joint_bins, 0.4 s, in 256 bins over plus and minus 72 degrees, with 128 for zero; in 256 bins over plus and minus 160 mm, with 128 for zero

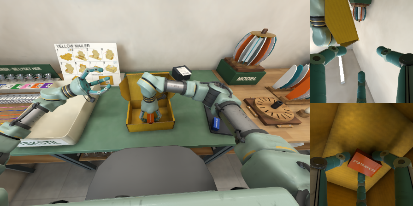R joints 76 13 -80 101 -144 122 42, 448 4 840, 0 0 -100, -100 -2 0, 51, tips 0 -34 146, 30 16 146, -28 16 146. L joints 42 58 -40 93 -32 55 20, 545 215 1042, 33 -93 16, 81 19 -55, 70, tips 0 43 147, 37 -21 147, -37 -21 146. Torso joints 302. Base. Camera 105 -2 1335, 67 -4 -74, -6 -100 0

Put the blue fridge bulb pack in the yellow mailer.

128 128 128 128 128 128 128 105 128 127 128 130 129 128 126 129 128 128 128 128 128 128 128 128 126 128 128 128 128 128 128 128 128 128 128 128 128 128
